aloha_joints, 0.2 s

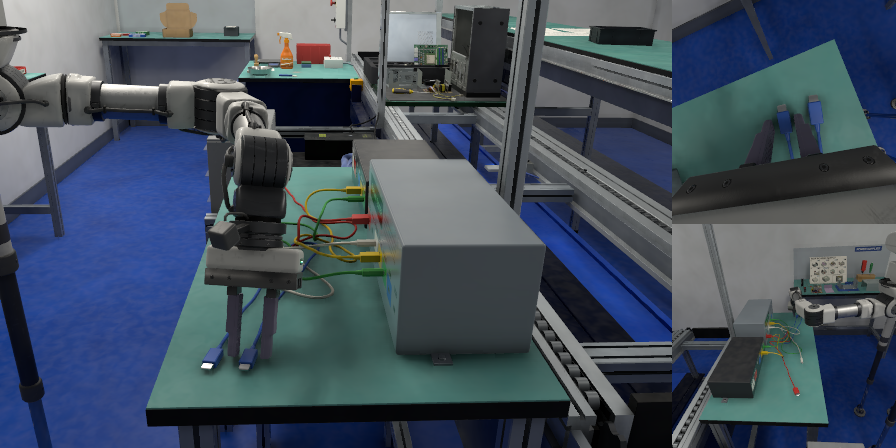R joints -14 86 91 95 -94 -67 20, 673 -384 18, -7 -40 -91, -99 16 0, 29. Torso joints 618. Base. Camera 733 -1011 428, 6 93 -37, 100 -6 2
[-0.252, 1.507, 1.580, 1.666, -1.648, -1.171, 0.349, 0.26, 0.618, 0.000, 0.000, 0.000]

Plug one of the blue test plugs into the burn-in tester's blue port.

[-0.251, 1.503, 1.582, 1.664, -1.644, -1.168, 0.349, 0.26, 0.618, 0.000, 0.000, 0.000]
